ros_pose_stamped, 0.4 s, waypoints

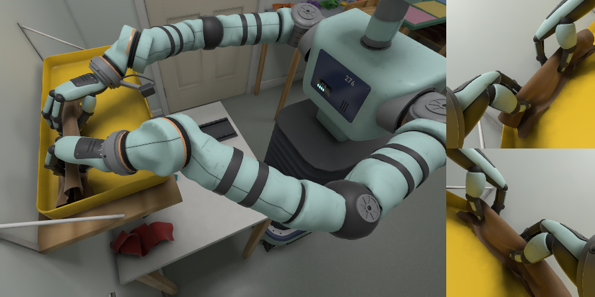R 764 -41 379, 55 26 -80, 75 26 60, 10, tips 13 26 105, 18 49 105, 3 48 105. L 763 54 380, 54 -25 -80, -76 26 -60, 4, tips 13 -29 105, 18 -49 105, 3 -41 106. Base. Camera 616 336 709, -26 -53 -80, -91 40 3
right_pose: {position: {x: 0.7639, y: -0.0408, z: 0.3794}, orientation: {x: 0.541, y: 0.778, z: 0.279, w: 0.157}}
right_gripper: {position: 0.0102}
right_thumb: {thumb_x: 0.0134, thumb_y: 0.0258, thumb_z: 0.1046}
right_index: {index_x: 0.0181, index_y: 0.0493, index_z: 0.1051}
right_middle: {middle_x: 0.0032, middle_y: 0.0478, middle_z: 0.1054}
left_pose: {position: {x: 0.7633, y: 0.0544, z: 0.3795}, orientation: {x: -0.544, y: 0.777, z: -0.274, w: 0.158}}
left_gripper: {position: 0.0037}
left_thumb: {thumb_x: 0.0130, thumb_y: -0.0288, thumb_z: 0.1045}
left_index: {index_x: 0.0177, index_y: -0.0491, index_z: 0.1051}
left_middle: {middle_x: 0.0031, middle_y: -0.0412, middle_z: 0.1055}
base: {forward: 0.0000, left: 0.0000, turn_left: 0.000}

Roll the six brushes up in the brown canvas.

right_pose: {position: {x: 0.7521, y: -0.0401, z: 0.3762}, orientation: {x: 0.540, y: 0.779, z: 0.278, w: 0.156}}
right_gripper: {position: 0.0082}
right_thumb: {thumb_x: 0.0131, thumb_y: 0.0277, thumb_z: 0.1041}
right_index: {index_x: 0.0179, index_y: 0.0479, index_z: 0.1044}
right_middle: {middle_x: 0.0032, middle_y: 0.0477, middle_z: 0.1054}
left_pose: {position: {x: 0.7519, y: 0.0546, z: 0.3771}, orientation: {x: -0.543, y: 0.778, z: -0.274, w: 0.156}}
left_gripper: {position: 0.0026}
left_thumb: {thumb_x: 0.0132, thumb_y: -0.0293, thumb_z: 0.1045}
left_index: {index_x: 0.0176, index_y: -0.0489, index_z: 0.1054}
left_middle: {middle_x: 0.0031, middle_y: -0.0417, middle_z: 0.1055}
base: {forward: 0.0001, left: 0.0000, turn_left: 0.000}
